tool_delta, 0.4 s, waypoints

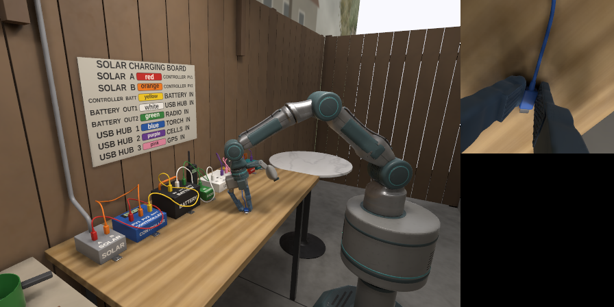R 74 500 971, 24 97 -4, 97 -24 1, 16. Base. Camera 513, 0 27 96, 100 0 0

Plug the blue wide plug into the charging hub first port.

R499505488499500500484 B500500500
